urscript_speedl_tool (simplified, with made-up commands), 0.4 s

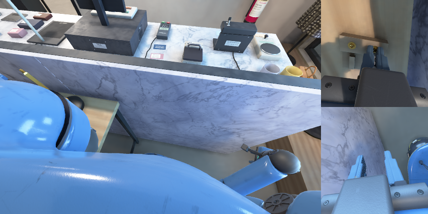R 480 654 75, 26 95 16, -36 25 -90, 39. L -780 516 373, -6 100 4, 48 -1 88, 7. Base. Head 18 60. Camera 1397, 0 87 50, 100 0 0

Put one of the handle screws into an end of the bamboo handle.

right: speedl(in_tool([0.000, 0.000, 0.000, 0.00, 0.00, 0.00]), a=5)
right: rq_move(150)
left: speedl(in_tool([0.006, 0.000, -0.074, 0.02, 0.10, 0.00]), a=5)
left: rq_move(255)
set_base([0.000, 0.000, 0.000])
set_head([0.00, 0.00])
